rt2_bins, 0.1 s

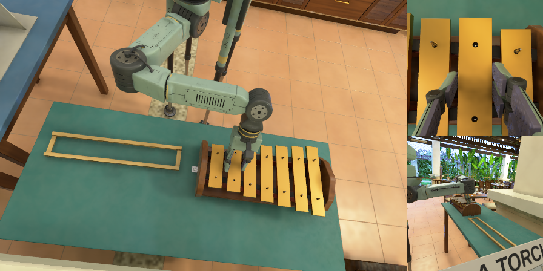R 631 367 880, 39 13 -91, 30 -95 0, 44. Base. Camera 906 266 1592, -41 -5 -91, -39 91 13

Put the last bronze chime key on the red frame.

0 128 128 126 128 128 128 183 128 128 128
